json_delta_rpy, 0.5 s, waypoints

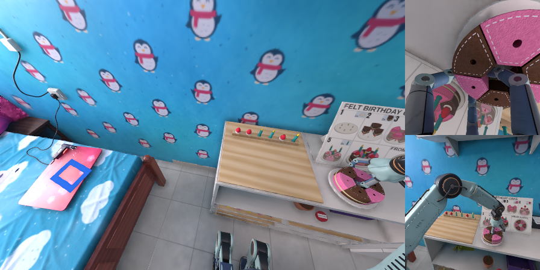R 448 -400 44, 25 -6 -97, -1 100 -6, 55, tips 0 -35 146, 31 18 146, -31 17 146. Base. Camera 58 226 615, 63 14 -77, 21 -98 0

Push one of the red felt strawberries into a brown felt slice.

{"arm": {"position": {"x": 0.1, "y": 0.1, "z": -1.0}, "grip": 0.54, "thumb": {"thumb_x": 0.0, "thumb_y": -12.2, "thumb_z": 0.0}, "index": {"index_x": 9.8, "index_y": 5.5, "index_z": 0.0}, "middle": {"middle_x": -9.9, "middle_y": 5.5, "middle_z": 0.0}}, "base": {"forward": 0.0, "left": 0.2, "turn_left": 0.0}}
